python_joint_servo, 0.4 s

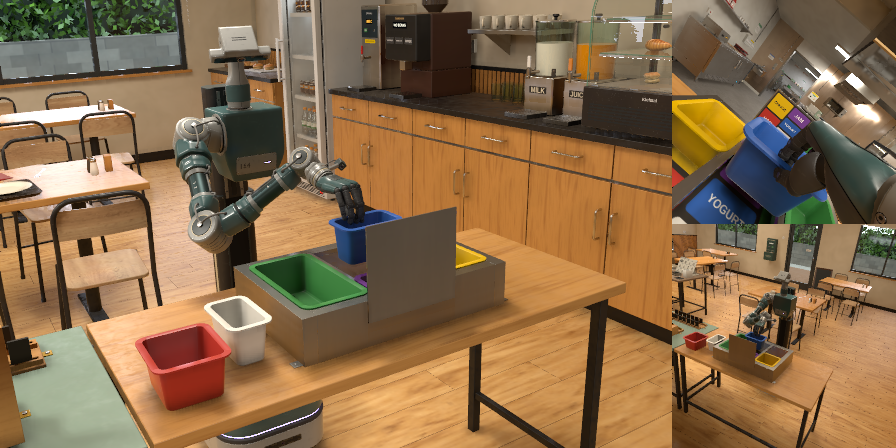R joints 48 12 -49 109 2 -81 43, 613 71 225, 48 8 -88, 85 19 48, 0, tips 15 37 124, 21 52 126, 4 51 123, -13 48 121, -28 50 109. Torso joints 643. Base. Camera 2056 -808 756, -83 47 -31, 50 86 -4
arm.servo_j([0.846, 0.212, -0.848, 1.899, 0.026, -1.411, 0.747])
arm.gripper.move(0.000)
arm.move_thumb(0.015, 0.037, 0.124)
arm.move_index(0.021, 0.052, 0.126)
arm.move_middle(0.004, 0.051, 0.123)
arm.move_ring(-0.013, 0.048, 0.121)
arm.move_little(-0.028, 0.050, 0.109)
torso.move(0.643)
base.move(0.000, 0.000, 0.000)

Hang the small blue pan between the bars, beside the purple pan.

arm.servo_j([0.787, 0.216, -0.871, 1.882, -0.054, -1.363, 0.793])
arm.move_thumb(0.014, 0.054, 0.118)
arm.move_index(0.020, 0.038, 0.119)
arm.move_middle(0.005, 0.050, 0.123)
arm.move_ring(-0.012, 0.044, 0.120)
arm.move_little(-0.027, 0.049, 0.109)
